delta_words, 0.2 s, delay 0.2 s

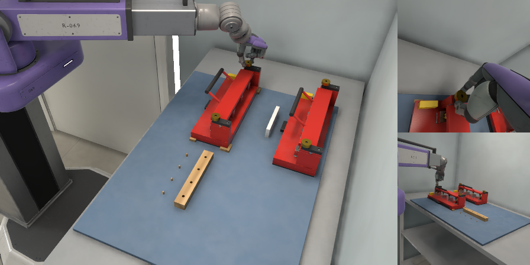R 169 692 1063, -1 100 1, 82 0 57, 4, tips 14 30 121, 15 65 123, 7 33 81, -8 30 73, -17 31 65. Base. Camera 820, 0 69 72, 100 0 0

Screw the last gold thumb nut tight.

R away 1 tipnear 1 cw 52 close 4t504519493i504475492m500498494r500498494l501500495 B500500500
